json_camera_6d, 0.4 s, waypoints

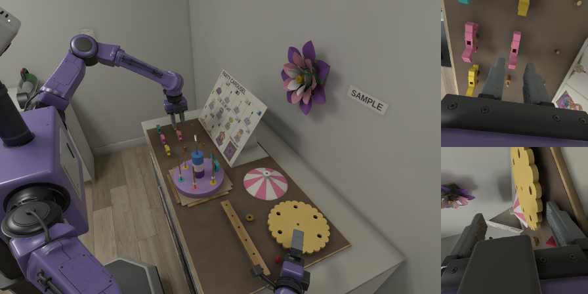R 216 292 728, 35 -44 83, -5 87 48, 94. L -197 -109 1166, 1 78 62, 92 -25 30, 30. Camera 755, -1 -78 -63
{"right": {"position": [0.216, 0.292, 0.728], "rotation": [0.933, 0.217, -0.286, -0.054, 0.873, 0.485], "gripper": 0.094}, "left": {"position": [-0.197, -0.109, 1.166], "rotation": [-0.392, -0.571, 0.721, 0.920, -0.252, 0.301], "gripper": 0.030}}

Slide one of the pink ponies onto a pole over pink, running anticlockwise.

{"right": {"position": [0.217, 0.292, 0.728], "rotation": [0.933, 0.217, -0.286, -0.054, 0.873, 0.485], "gripper": 0.094}, "left": {"position": [-0.203, -0.068, 1.209], "rotation": [-0.392, -0.575, 0.718, 0.920, -0.251, 0.301], "gripper": 0.030}}
